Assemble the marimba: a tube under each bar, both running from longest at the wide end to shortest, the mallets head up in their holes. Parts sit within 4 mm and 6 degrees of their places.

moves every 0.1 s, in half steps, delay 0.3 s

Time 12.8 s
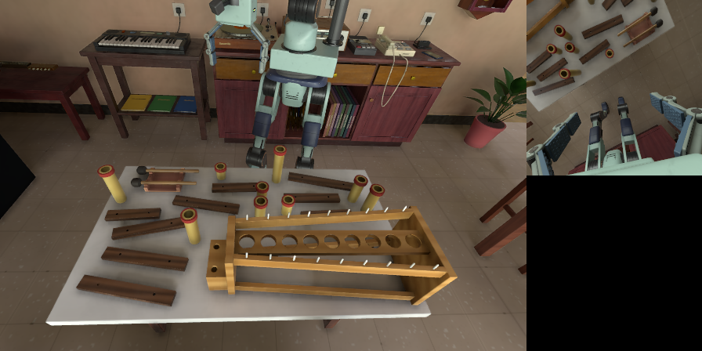C545 R486576439500600500403500524138e529467505

hold
B503499502
B510495506
B521491511
B532486517
B542482522
B549479527
B554477530
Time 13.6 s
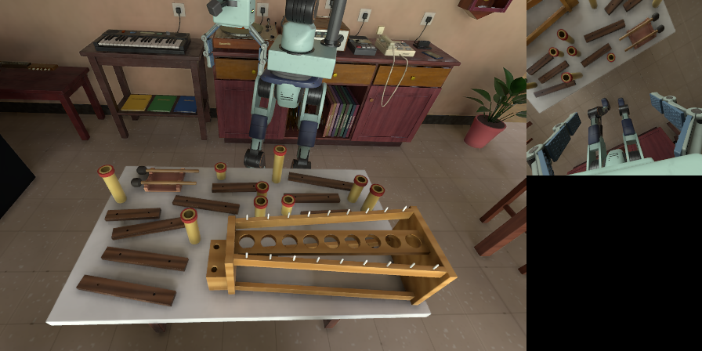C545 R485576435500600499403500523138e527467501

B558476532
B560475533
B560475533
B558476532
B555477529
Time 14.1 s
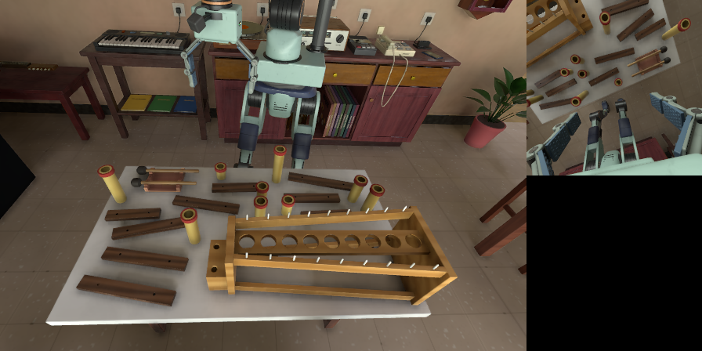C545 R478576402500600500401500511138e514467476

B549479527
B542482523
B533486518
B523490513
B513494508
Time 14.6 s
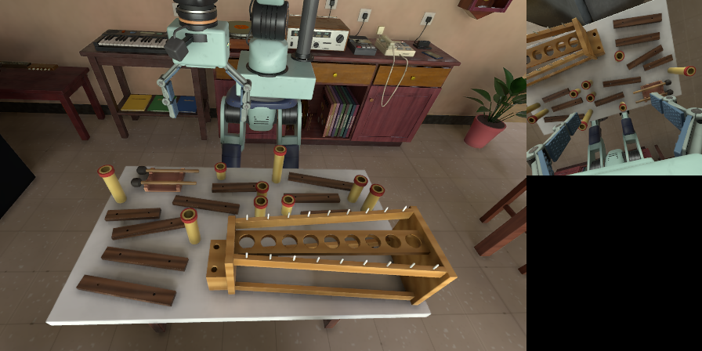C545 R475577369500600500400500500138e502467445

hold
hold
hold
hold
hold
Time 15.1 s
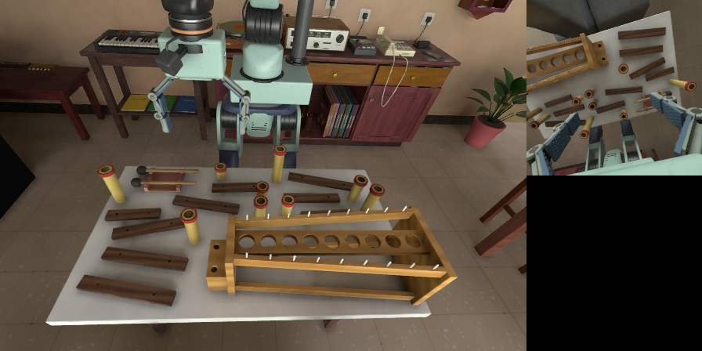C545 R475577359500600500400500497138e499467434

hold
R504490504500500500460
R509482509500498500460
R527482526502490500460
R542492540502480500460
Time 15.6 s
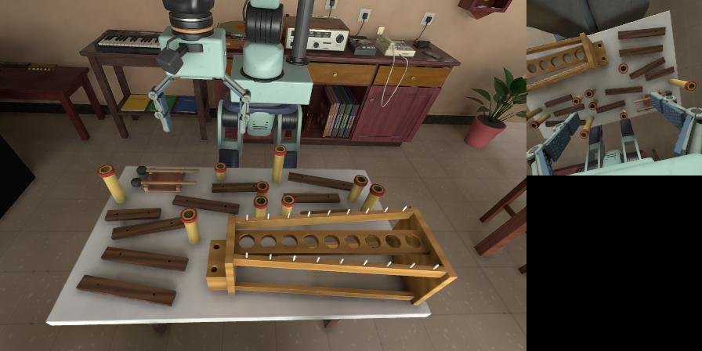C545 R475576359500600500400500497138e499467434

R549502546504472502460
R551510545504466502460
R548516544504464500472
R549520546506464499500
R549522546506464501500
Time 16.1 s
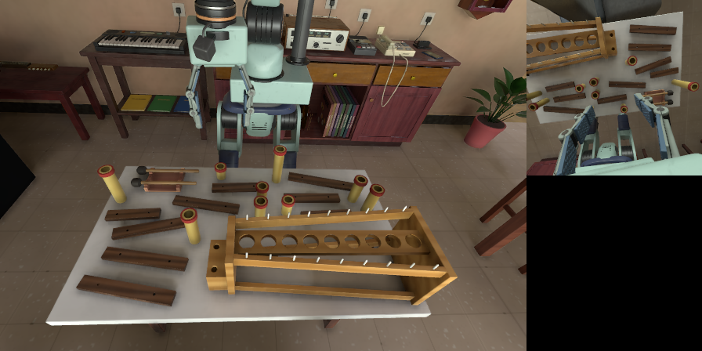C545 R483574367500600501401500483087e501464443

R548522544504464502500
R546524542504464502500
R544524542504464502500
R544528542504464502500
R546528544504466502500
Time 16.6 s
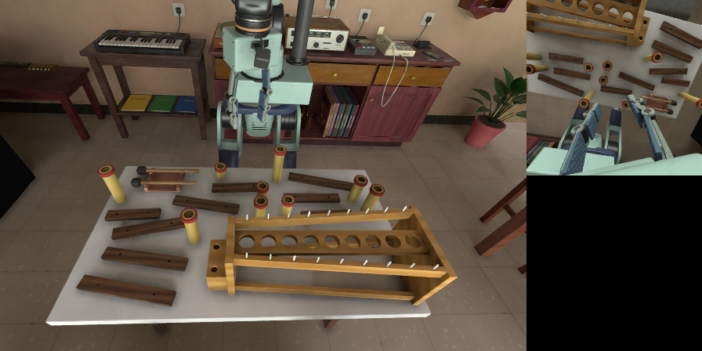C545 R497580381497600505414500449060e503463451

R544530542504466504500
R542532540504464504500
R542536538504464502500
R542538536502464502500
R537544535502466504500
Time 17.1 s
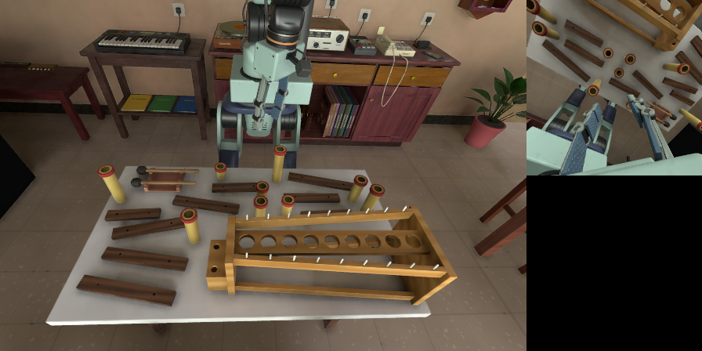C545 R509588392491599506436499423060e505462455

R533550531502468504500
R526552524502476502500
R518546516502486500500
R509534509
R502520502500498498500
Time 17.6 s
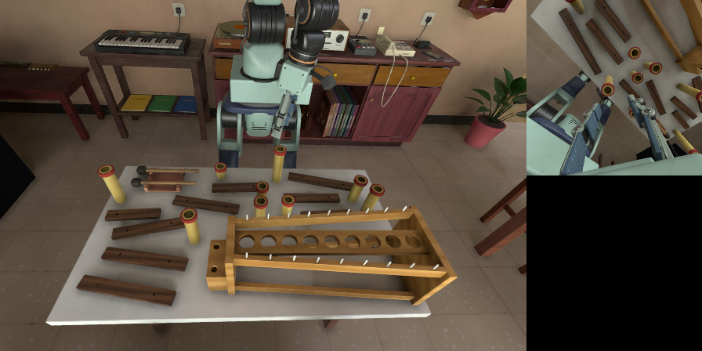C545 R519600402486599505464500407060e508463451

R500510500
hold
hold
hold
R500510500
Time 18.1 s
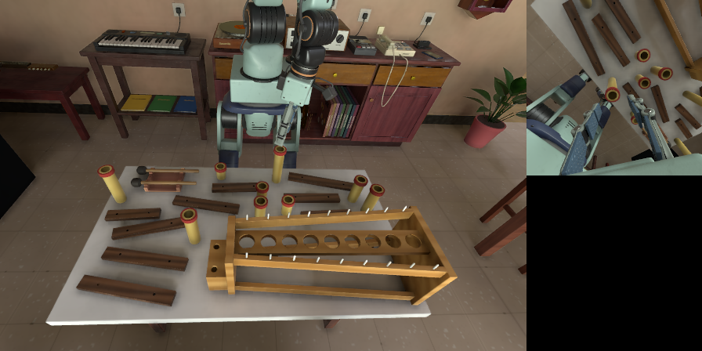C545 R521606403486599505468500405060e510464444

R500520502
R500532504498498502500
R500540504
R498544504
R500538500
R500526500
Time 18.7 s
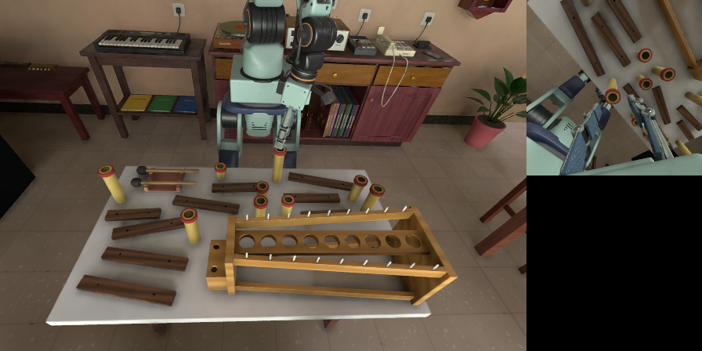C545 R521610404486599504469500405060e511465441

R500516500500500500470
R498508500
R500504500
hold
hold
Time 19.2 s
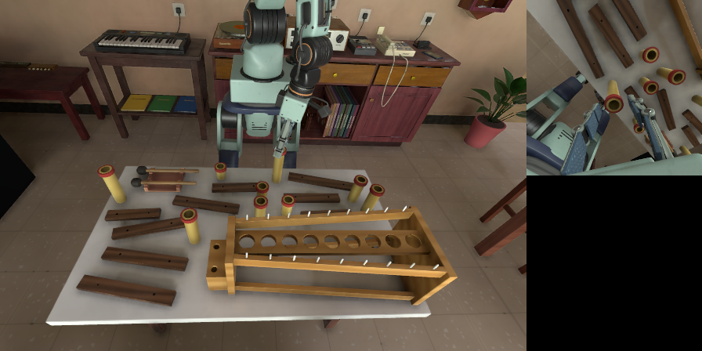C545 R521619404485599504469500405058e515469431

hold
hold
Re517500506
Re529500511
Re531500513
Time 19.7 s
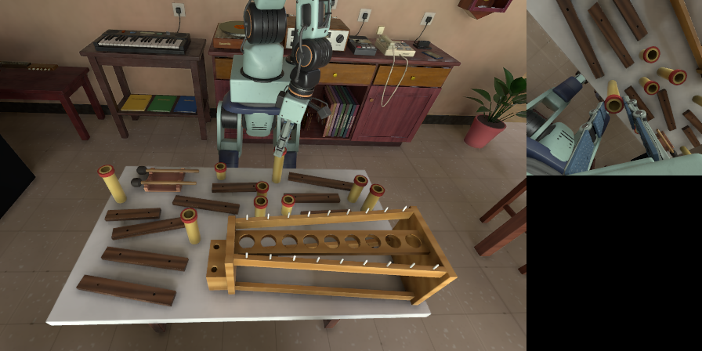C545 R521620404485599504469500405039e516469431

Re529502511
Re527502511
Re527502511
Re527504511
Re529504511
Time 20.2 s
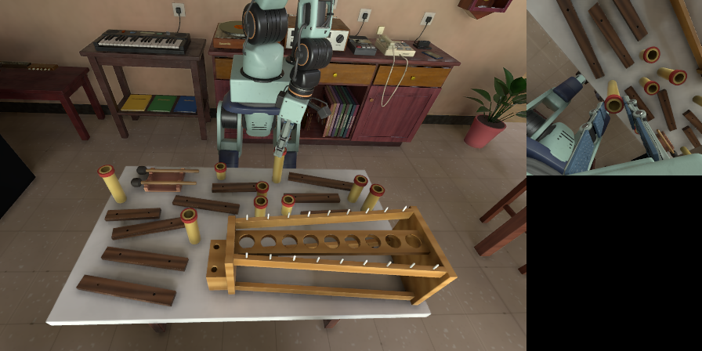C545 R521620404486599504469500405039e522469433

Re529504511
Re529504511
Re529506513
R500490500
R500474500
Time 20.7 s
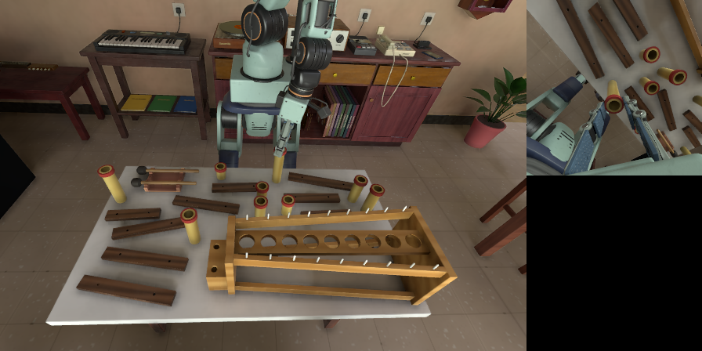C545 R521620404485599504469500405039e529470436

R500448500
R500422500
R502404500
R502400500
R513404485500498500500
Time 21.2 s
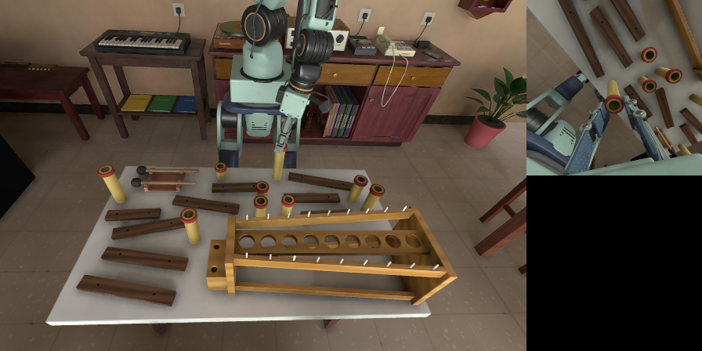C545 R521616404485599504469500405039e528468443

R527414465500494500500
R547428445502490502500
R562442432502488502500
R569456425500486502500
R571464421498486500500e590514471
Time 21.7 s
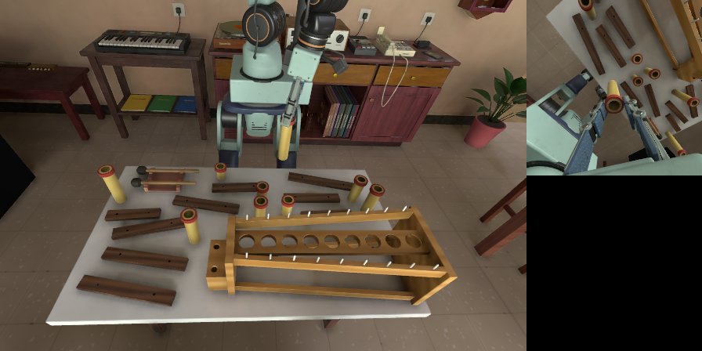C545 R523591402486599503470499404039e504462458

R571472419498488498500
R575476419498486498500
R572482417498486500500
R572484417498486500500
R574486417498486498500
